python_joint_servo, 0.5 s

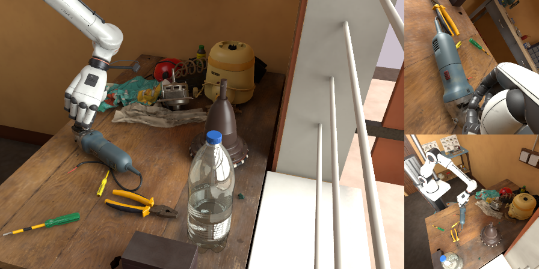R joints -20 42 97 -51 93 103, 510 75 827, -28 6 -96, -24 -97 1, 0, tips 24 55 154, 26 77 156, 9 61 102, -14 57 90, -30 56 81. Torso joints 534. Base. Camera 711 -999 1511, 14 81 -56, 99 -15 3
arm.servo_j([-0.348, 0.728, 1.685, -0.882, 1.617, 1.796])
arm.gripper.move(0.000)
arm.move_thumb(0.024, 0.055, 0.154)
arm.move_index(0.026, 0.077, 0.156)
arm.move_middle(0.009, 0.061, 0.102)
arm.move_ring(-0.014, 0.057, 0.090)
arm.move_little(-0.030, 0.056, 0.081)
torso.move(0.534)
base.move(0.000, 0.000, 0.000)

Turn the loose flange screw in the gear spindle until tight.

arm.servo_j([-0.268, 0.780, 1.586, -0.764, 1.756, 1.893])
arm.move_thumb(0.025, 0.062, 0.152)
arm.move_index(0.027, 0.071, 0.154)
arm.move_middle(0.009, 0.062, 0.093)
arm.move_ring(-0.014, 0.058, 0.083)
arm.move_little(-0.030, 0.058, 0.075)
